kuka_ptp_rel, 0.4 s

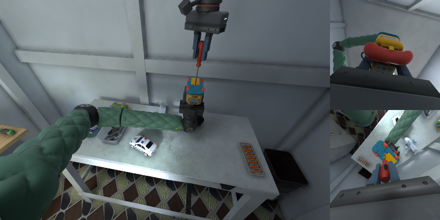R joints 140 29 -117 111 130 -77 99, 627 -26 545, 2 0 -100, 52 85 1, 22. L joints 68 27 -94 105 -114 -98 99, 651 -27 396, -1 0 100, -1 100 0, 57. Torso joints 670. Base. Head 9 39. Camera 148 14 690, 76 13 -64, 16 -99 0

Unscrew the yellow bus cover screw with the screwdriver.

R: PTP_REL {A1 -7.48, A2 2.74, A3 9.18, A4 0.26, A5 -5.40, A6 -6.09, A7 -45.67}
R: GRIP(0.0)
L: PTP_REL {A1 0.00, A2 0.03, A3 -0.01, A4 0.09, A5 -0.04, A6 0.01, A7 -0.07}
L: GRIP(47.4)
